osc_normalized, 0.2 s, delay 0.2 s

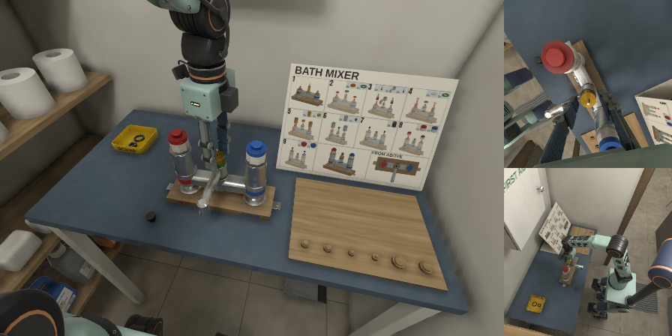R 445 -67 161, 0 0 -100, 97 -23 0, 46. Base. Camera 62 -217 528, 69 12 -71, 19 -98 2

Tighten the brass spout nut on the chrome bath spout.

[0.001, 0.001, -0.004, 0.002, 0.005, 0.715, 0.33, 0.000, 0.000, 0.000]
